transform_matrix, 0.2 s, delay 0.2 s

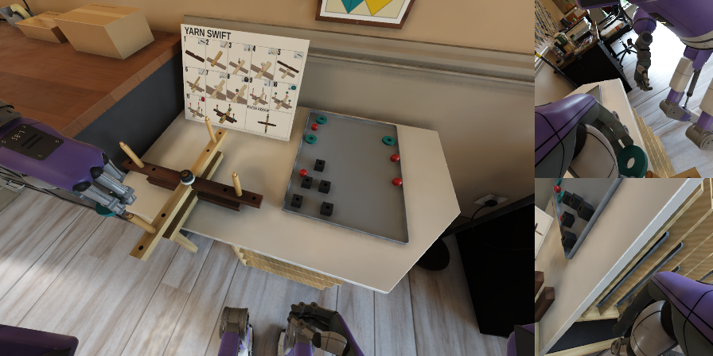R 171 -53 12, 23 96 -15, 70 -27 -66, 4, tips 15 37 125, 21 56 125, 4 56 125, -12 57 122. L 293 284 214, 0 0 -100, 8 100 0, 34, tips 15 -19 124, 24 -69 125, 7 -68 125, -10 -41 62. Base. Head 7 56. Camera 184 8 493, 55 7 -83, 12 -99 0
right matrix: 0.678 0.696 0.234 0.171 -0.053 -0.272 0.961 -0.053 0.733 -0.664 -0.148 0.012; gripper: 0.004; thumb: 0.015 0.037 0.125; index: 0.021 0.056 0.125; middle: 0.004 0.056 0.125; ring: -0.012 0.057 0.122
left matrix: -0.997 0.079 0.004 0.293 0.079 0.997 -0.005 0.284 -0.005 -0.004 -1.000 0.214; gripper: 0.034; thumb: 0.015 -0.019 0.124; index: 0.024 -0.069 0.125; middle: 0.007 -0.068 0.125; ring: -0.010 -0.041 0.062
base: 0.000 0.000 0.000
head: 0.118 0.980

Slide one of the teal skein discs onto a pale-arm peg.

right thumb: 0.016 0.038 0.124; middle: 0.004 0.057 0.125
left matrix: -0.996 0.086 -0.008 0.293 0.086 0.996 -0.005 0.284 0.007 -0.006 -1.000 0.201; gripper: 0.019; thumb: 0.015 -0.025 0.123; index: 0.024 -0.066 0.125; middle: 0.007 -0.066 0.124
head: 0.119 0.980
